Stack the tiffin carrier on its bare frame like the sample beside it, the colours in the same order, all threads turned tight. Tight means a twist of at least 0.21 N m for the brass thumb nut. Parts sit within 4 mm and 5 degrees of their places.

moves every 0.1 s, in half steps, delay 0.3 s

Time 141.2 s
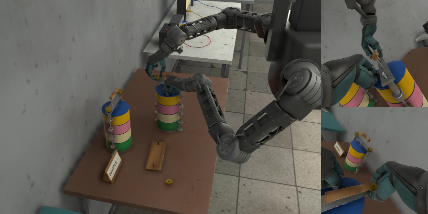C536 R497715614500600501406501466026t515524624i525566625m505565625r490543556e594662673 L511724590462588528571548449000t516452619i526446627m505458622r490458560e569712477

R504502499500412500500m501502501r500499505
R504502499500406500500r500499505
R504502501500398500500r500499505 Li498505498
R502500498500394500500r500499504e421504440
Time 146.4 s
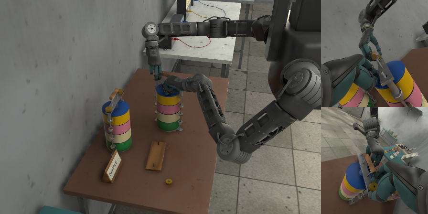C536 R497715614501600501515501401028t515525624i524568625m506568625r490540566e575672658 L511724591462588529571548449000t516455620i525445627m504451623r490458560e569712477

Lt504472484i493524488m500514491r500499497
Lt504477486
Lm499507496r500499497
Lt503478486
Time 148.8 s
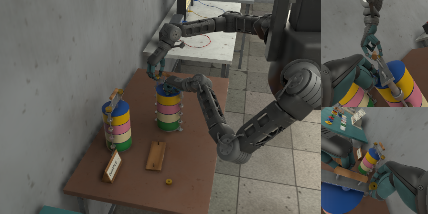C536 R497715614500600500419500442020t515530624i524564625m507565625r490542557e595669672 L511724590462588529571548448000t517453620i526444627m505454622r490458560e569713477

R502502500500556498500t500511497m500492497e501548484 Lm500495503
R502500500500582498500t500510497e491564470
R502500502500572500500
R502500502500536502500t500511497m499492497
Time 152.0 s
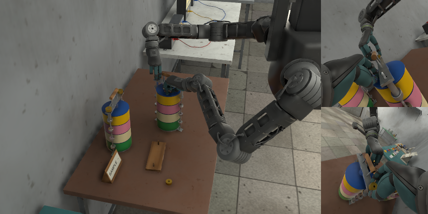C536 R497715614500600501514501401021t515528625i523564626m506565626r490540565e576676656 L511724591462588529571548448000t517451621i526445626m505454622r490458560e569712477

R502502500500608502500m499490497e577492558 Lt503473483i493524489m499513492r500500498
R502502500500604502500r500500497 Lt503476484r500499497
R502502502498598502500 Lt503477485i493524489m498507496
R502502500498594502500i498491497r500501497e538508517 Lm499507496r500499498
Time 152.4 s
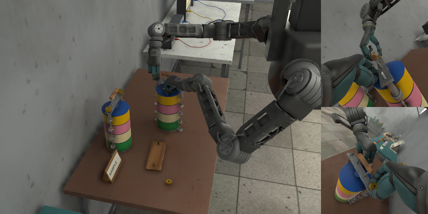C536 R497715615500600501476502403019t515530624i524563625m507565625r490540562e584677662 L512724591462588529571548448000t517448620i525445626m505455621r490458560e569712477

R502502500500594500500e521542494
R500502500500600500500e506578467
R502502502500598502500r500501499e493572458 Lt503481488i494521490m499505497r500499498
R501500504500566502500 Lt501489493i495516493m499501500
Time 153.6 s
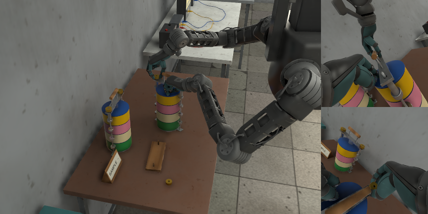C536 R497715614499600501400499504019t516530624i524563625m506564626r490543556e595688663 L511724590462588529571548448000t517449619i526444627m505458621r490456554e569712477

R502502502500450498500t500497500i500503500m500503500
R502502500500416498500t499497500i500504500m500504500e509460528 Li499505499m500493504r500500501
R502502500500402500500e499446528
R502500502500404500500e485458514
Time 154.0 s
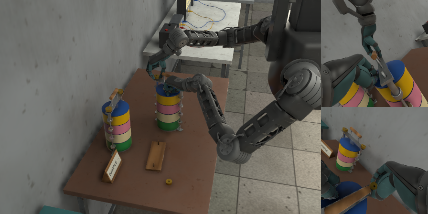C536 R497715614500600501400500499021t516528624i524564625m506565626r490543556e596688664 L511724590462588528571548448000t517450619i526445627m505458621r490458559e569712477

R502500500498404500500r500498504
R502500498498400500500r500499505 L503532496
R502500498498398500500r500499505 Lm499493504
R500500498500392500500r500499506
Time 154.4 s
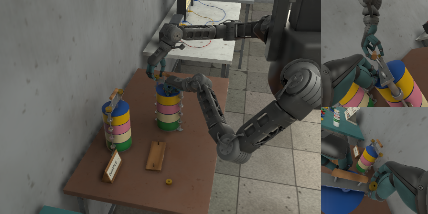C536 R497715615501600502426502433028t516526624i524568625m506569626r490543556e594679667 L511724590462588528571548449000t517451619i527446627m505458621r490458560e569712477

R502500498500392500500
R502500498500426500500r500499504
R502502500500470500500
R504504501 Lm500493504
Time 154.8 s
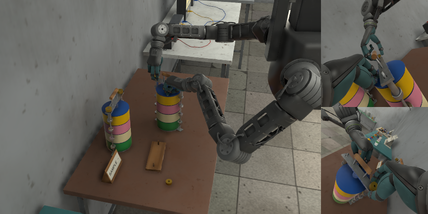C536 R497715615500600501492501400028t516525624i524568625m506569626r490541563e579679657 L511724590462588528571548449000t516451619i527445627m505458621r490458560e569712477

hold
R502500500t499505500i500496500m500494500 L502532498
Ri500495500
R502498502502502498500t500501500m500494500 Lt497506502i498505499m499493504
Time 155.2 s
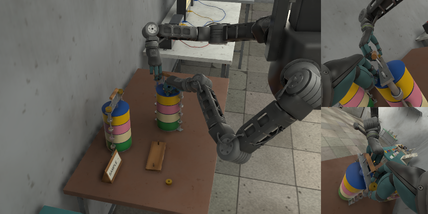C536 R497715614500600500515500401028t516525624i524568625m506569626r490540566e576679655 L511724590462588528571548448000t517452619i527445627m505458621r490458560e569712477

Ri499495500m500499499
Rt500505499i499498500m500497499
R502502502500502500500t501512497i499496499m500494497r500500498 Li497506498
R502502502500508500500t501518495i499494497m500491496r500500497
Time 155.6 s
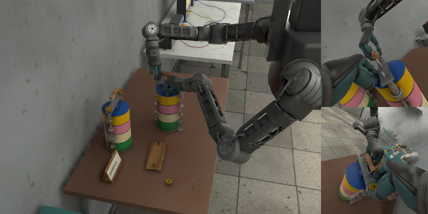C536 R497715615500600501514501401023t515526625i524564626m506565626r490540566e576678655 L511724590462588528571548448000t516453620i527445627m505456622r490458560e569712477

R502502502500546500500t501513497i499494498m500493497
R502500500500590500500r500500497e570506555 Li498507498
R504500501500606500500m499492497r500500497 Lt499493497i496513495m500502499r500500501
R504500503500604502500t501514496i499492498m499491497 Lt501479490i493520492m499508495r500500499
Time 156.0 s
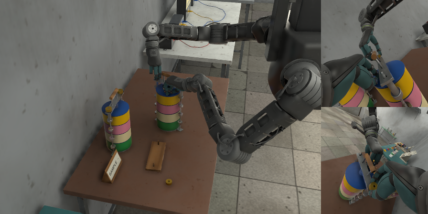C536 R497715615501600501501501400020t515529624i524564625m507564625r490540563e579679657 L511724591462588529571548448000t516454620i526444627m504455623r490458560e569713477

R502500500500602502500t502516495m499490496r500500497 Lt503472483i492524488m499512491r500499498
R502500500500598502500i498491497m500490496e544514518 Lt503474485
R500500498500598502500r500501497e528552489 Li494525488m497511493r500499497
R500500498500604502500e513582460 Lm498507496
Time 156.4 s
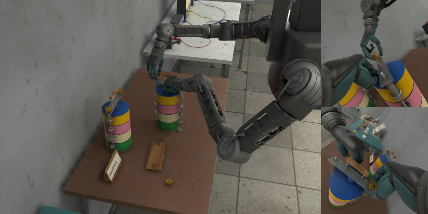C536 R497715615501600502432502427020t515530624i524565626m506565626r490540560e593679667 L512724591462588529571548448000t518450619i524445627m507456622r490458559e569712477

R502500500500606502500e496572453
R502498502500574502500t501517495r500501499 Lt503477486m499507496
Lt501483490i493521491m499504498r500499498
Lt500490494i495517493m499500499
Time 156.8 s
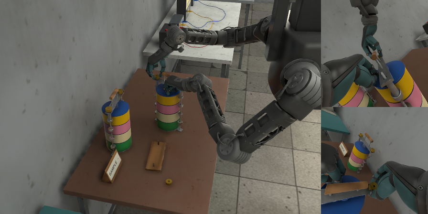C536 R497715615501600501400501492020t515529624i524564625m506564625r490541557e596692661 L511724591462588529571548449000t517447619i526445627m505459619r490457557e569712477

R502498500502500500500r500501499 Lt499499499i495513496m499497502r500499498
Lt498508503i495508498m500493504r500499498
Lt498513505i496505499m501492505r500500499
Rt501513496i499493498m499493497 Lr500501502
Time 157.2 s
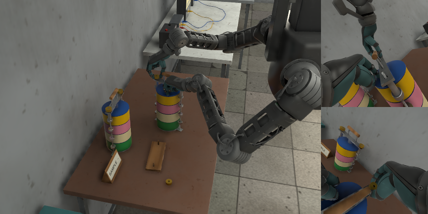C536 R497715615500600501400500505020t515529624i524564625m506563625r490542557e595693660 L511724591462588529571548449000t517444617i528445627m505459619r490456555e569713477

R502500500500494500500t500505499i500497499m500497499 Li498506498r500502504
R502500500500486500500t500499500i500501500m500501500 Lt497510503r500502505
R502502500500454498500t500497500i500503500m501503500
R502502500500418498500t500497500i500503500m500504500 Li499505499r500500502
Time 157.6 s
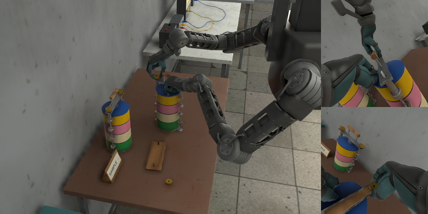C536 R497715615500600501400500504020t515529624i524564625m506564625r490543556e595693660 L512724591462588529571548448000t517448619i526444627m505458620r490457556e569713477

R504502501498398498500t500498500i500502500e498466522 Lt496509502m500492504
R504502499498396498500e482452519 Lt496509502r500500501
R502502500498396500500r500498505e465458504
R502500502498396500500r500499505
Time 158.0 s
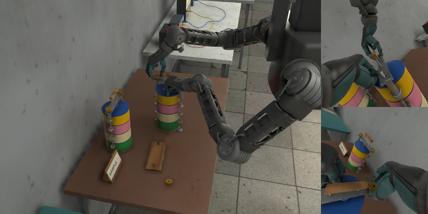C536 R497715615501600502407501464027t515526624i524567625m506567626r490543556e597690663 L511724591462588529571548448000t517449619i527445627m505458620r490458559e569713477

R502502498498392498500r500499505
R503502496500388498500r500499505
R503500496500398500500 Lt497507502
R502500498500438500500r500499503
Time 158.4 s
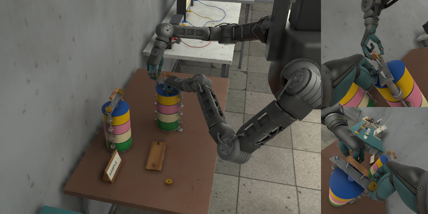C536 R497715615501600501467502406028t515525624i524568625m506568626r490542561e586683661 L511724591462588529571548449000t517452618i527444627m505456621r490458560e569712477

Rr500500502
Li497506498
hold
Rt500505500i500495500m500494500 Li497507498
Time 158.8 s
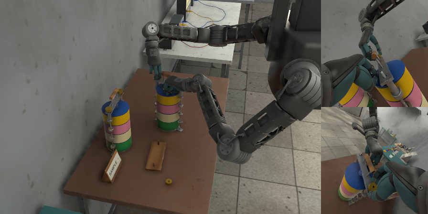C536 R497715615500600501515501401028t515525624i524568625m506568626r490540565e576680653 L511724591462588529571548448000t517454619i527444627m505454622r490458560e569712477

R504502501498502500500 Lt498495499i497510497m499501500r500500501
R504502503t500505500i500495500m500494500 Lt501481492i495517493m500508496
Rt500502500i500499500m500498499 Lt503471485i492523489m499513492r500500498
R504504501500502500500t501508498i499496499m500495498r500500499 Li491523489
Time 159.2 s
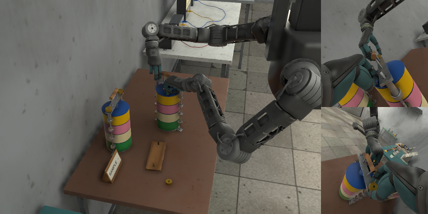C536 R497715615500600501514501401023t515528625i524565626m506565626r490540566e576681653 L511724591462588529571548448000t516454619i526446627m505454622r490458560e569712477

Rt501514495i498492497m500492496r500500497 Lt502482489i490521490r500499497
R504504501500516500500t501517495i498491497m500490496 Lt502484490i492521489m499506496r500499498
R502504500500560498500r500500497 L501534492i492522489r500499498
R504502501502598500500t502514496i499492498m499491497r500500497
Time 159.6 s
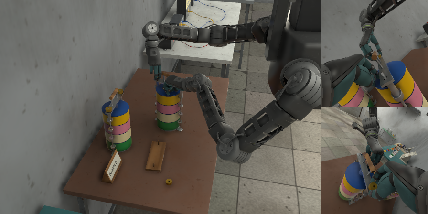C536 R497715615500600500513500401021t515529625i524565626m506565626r490540565e576681653 L511724591462588529571548449000t517442616i526447626m505460619r490458558e569712477

R504502501500610500500t502515495i499491497m499491496 Lt502488492i494520491m499503498r500499498
R504502501500608500500m499490496r500500497 Lt501495497i495515493m499500500r500499498
R502502498500606502500m500490496e557522522 Lt500503501i497512496m499496502r500499498
R502502498500604502500r500501497e541556489 Lt500511505i498508497m499492504r500499498
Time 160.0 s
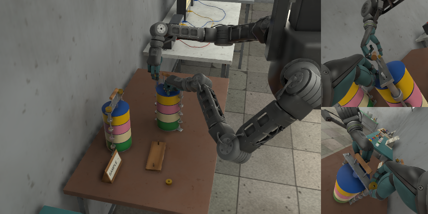C536 R497715615501600501457501410019t515531624i524565625m506565626r490540561e588683662 L511724591462588529571548449000t517441616i525446626m505460619r490457556e569712477

R502502500500606502500e523560474 Lt499517507i497504499m500490505
R502500500500608500500 L503532496t499514506r500501502
R502500500500590502500m500492497r500501499 Lm501495502r500502504
R502500500500548502500 Lr500502505
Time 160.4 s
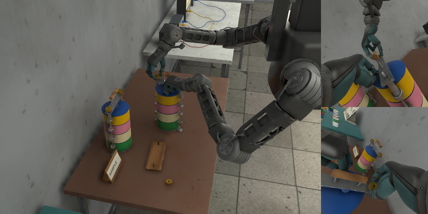C536 R497715615501600501406501465019t516530624i525564625m506563625r490541557e597692662 L511724591462588529571548449000t516446618i527445627m504455621r490456554e569712477

Rt500513496i498493498m500493497
R502500502500502500500t500510498i498494499m500494498r499501499 Lt500494497i496512495m500503498r500501503
Lt502480489i493519491m499510494r500500501
Rt500513496i498493498 Lt503472483i492523489m499514492r500499499
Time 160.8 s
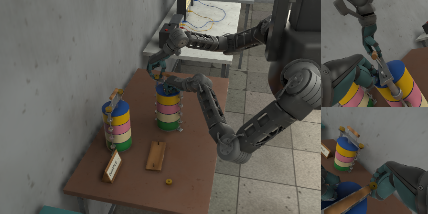C536 R497715615500600500400500506019t516530624i525564625m506564625r490542557e596695659 L511724591462588529571548448000t517452621i527445627m505452622r490458559e569712477

R502500500502498498500t500507498i499496499m500497499 Lt503475485r500499498
R502502500500492498500t500501500i500499500m500499500r501500500 Li494524489m498509495r500499497
R502502500500470500500t500498500i500502500m500502500 Li494525488
R502502500500434500500t500497500i500503500m500503500 Lt504476485m499507496
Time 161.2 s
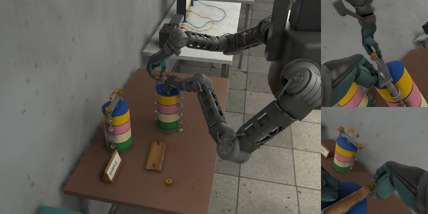C536 R497715615500600501400500506020t516530624i524565625m506564626r489543556e596695658 L512724591462588529571548448000t517447619i524445627m505459619r490458558e569712477

R502502498500406498500
R503500496498394500500e488460522 Lt502481488i494521490m499505497r500499498
R502502498498392500500m500502500r500498503e471450517 Lt501489493i495517493m499501500
R502500502498394500500t499499500r500497506 Lt500497497i497513495m499498502r500499498
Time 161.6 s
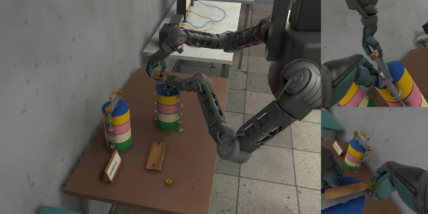C536 R497715616501600502407502464026t516526624i524568626m506567626r490543556e597691662 L511724591462588529571548448000t516446619i525445627m505459619r490457556e569712477

R502500500498394500500r500498506 Lt499505501i498508498m500494505r500499498
R503502494498390500500 Lt499513504i498504499m501492505
R505502497500388500500r500500503 Li498504499r500501502
R502500498500420500500r500500503 Lr500502504
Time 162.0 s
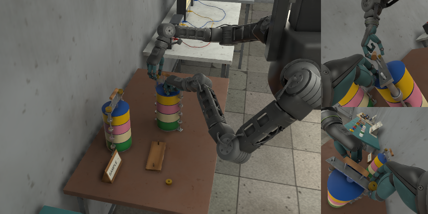C536 R497715616501600501459501409028t515526624i524568626m506569626r490540561e588685661 L511724591462588529571548449000t516446618i526446627m504458620r490456554e569713477

R502500500500466500500r500500503 L501530496m500493504r500502505
R504502501 Li499504499r500501504
L501532496
Lt497508503
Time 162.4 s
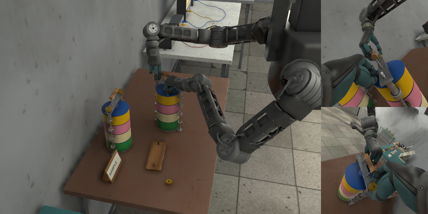C536 R497715615500600500513500401028t515525624i524568626m506569626r490540565e576682653 L511724591462588528571548448000t517450619i526445627m505458621r490458557e569713477

Lr500500501
Rt500503500i500496500m500495499
R502502500t500505500i500494500m500494499
Ri500494500m500494500 Lt497508502
R502502500502502500500t500499500i499494500m501500500
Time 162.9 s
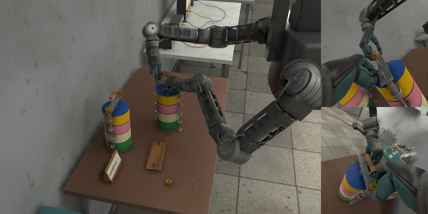C536 R497715615500600500513500401028t515525624i524568626m506569626r490540566e576682653 L511724590462588529571548448000t517450619i527445627m505458621r490458560e569713477

Rt500502499i499498499m500499499 Lm499493504
R502504502500502500500t500509498i499496498m500496498r500500499
R502502502500506500500t501515497i499494498m499493498r500500497
R502502500500540500500t501514497 Li498506499
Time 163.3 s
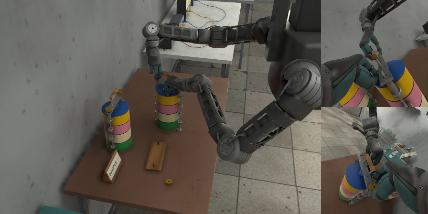C536 R497715615500600501512501401022t515527625i524562626m507565626r490540566e576682653 L511724590462588529571548448000t517452619i527444627m505458621r490458560e569713477

R502502500500584500500t501511497r500500497 Li497506498
R502502500500608500500t501512496i499493498m500493497r500500497e580510556 Li497507498
R502502502500608500500t501514496i499492498m500492497
R502502500500606502500t501515495i498491497m500491496r500500497e562516527 Lm500496502
